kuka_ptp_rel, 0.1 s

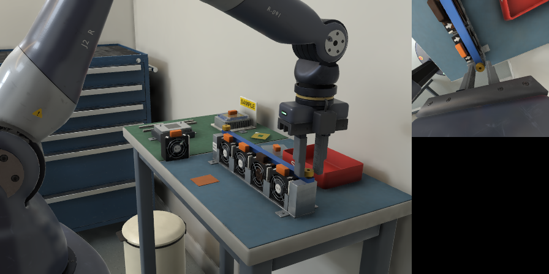R joints 20 39 77 -1 64 -83, 522 -174 90, -1 -1 -100, 89 -45 -1, 27. Torso joints 478. Base. Camera -90 -528 382, 67 67 -32, 71 -71 0

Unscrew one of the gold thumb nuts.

PTP_REL {A1 0.00, A2 -0.05, A3 0.01, A4 0.03, A5 -0.09, A6 12.14}
